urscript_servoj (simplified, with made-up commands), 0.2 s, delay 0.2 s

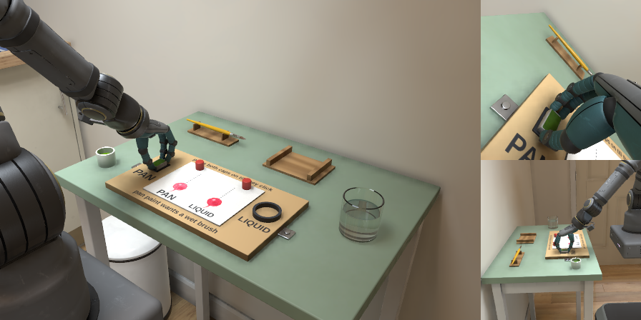R joints -88 29 -57 128 -66 3 107, 441 195 830, 10 0 -100, 100 1 10, 25, tips 13 20 104, 21 57 105, 5 57 105. Torso joints 480. Base. Camera -77 -404 1248, 71 53 -47, 60 -80 1
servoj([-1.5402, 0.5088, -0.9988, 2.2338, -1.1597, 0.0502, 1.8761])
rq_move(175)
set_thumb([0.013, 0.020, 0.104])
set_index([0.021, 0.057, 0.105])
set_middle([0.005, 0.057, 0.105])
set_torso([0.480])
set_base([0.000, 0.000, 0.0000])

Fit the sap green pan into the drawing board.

servoj([-1.5513, 0.5301, -1.0104, 2.2330, -1.1566, 0.0364, 1.8870])
rq_move(163)
set_thumb([0.013, 0.017, 0.104])
set_index([0.021, 0.060, 0.105])
set_middle([0.005, 0.060, 0.106])
set_base([0.000, 0.000, -0.0001])
